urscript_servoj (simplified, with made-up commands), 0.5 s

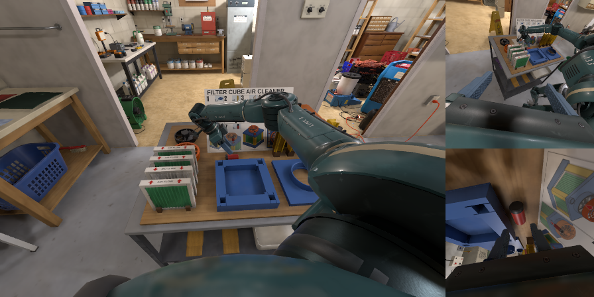R joints 82 35 -102 59 -103 103 -35, 511 -382 87, -34 -46 -82, 86 -50 -7, 44. L joints -6 76 59 112 -42 96 -26, 298 340 464, 33 -79 -52, -92 -40 1, 110. Torso joints 413. Base. Head -36 41. Camera 98 -49 549, 61 -44 -66, -59 -81 0
right: servoj([1.4345, 0.6056, -1.7865, 1.0347, -1.8012, 1.7965, -0.6176])
right: rq_move(153)
left: servoj([-0.1062, 1.3280, 1.0284, 1.9500, -0.7384, 1.6696, -0.4609])
left: rq_move(0)
set_torso([0.413])
set_base([0.000, 0.000, 0.0000])
set_head([-0.6252, 0.7203])

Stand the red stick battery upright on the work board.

right: servoj([1.3618, 0.5586, -1.7943, 0.9323, -1.8118, 1.7261, -0.6285])
set_base([0.000, 0.000, 0.0005])
set_head([-0.6241, 0.7203])
